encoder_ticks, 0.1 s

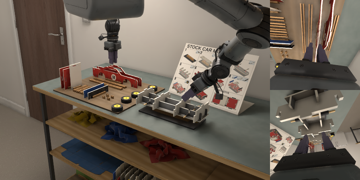R joints 59 25 -99 80 -41 12 29, 401 18 126, -21 62 -76, -94 -34 -1, 46. L joints 55 84 -94 81 -51 2 15, 310 626 146, 0 0 -100, 96 30 0, 18. Torso joints 751. Base. Camera -360 -893 610, 44 82 -37, 88 -47 0
2719,2331,922,2955,1576,2182,2378,46,2670,3001,974,2971,1472,2073,2224,18,751,0,0,2048

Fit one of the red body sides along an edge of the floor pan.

2719,2288,897,2878,1560,2226,2333,46,2653,2982,976,2899,1485,2110,2248,18,751,0,0,2048
